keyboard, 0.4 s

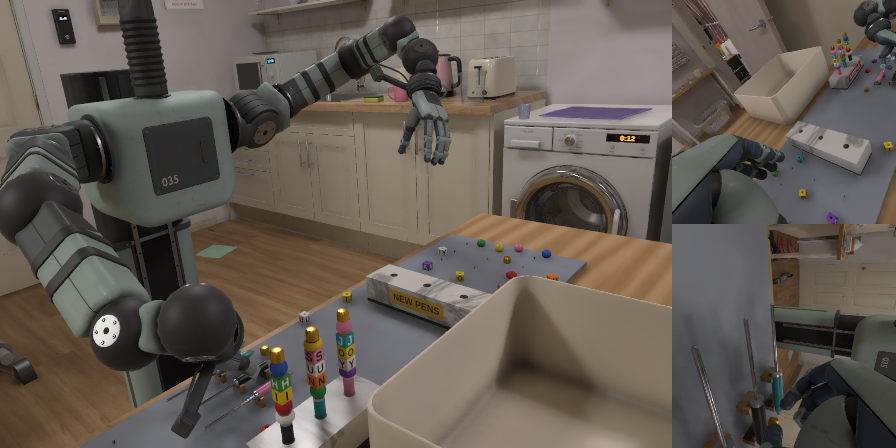R -146 371 562, 44 77 47, -73 0 68, 8, tips 15 25 90, 15 54 91, 5 37 63, -8 34 56. L 130 192 933, -32 94 -13, -38 -1 92, 81, tips 13 10 103, 18 -89 104, 3 -89 105, -11 -90 102. Base. Camera 410, -3 32 95, 100 8 0

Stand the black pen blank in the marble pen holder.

R> d3 f18 w4
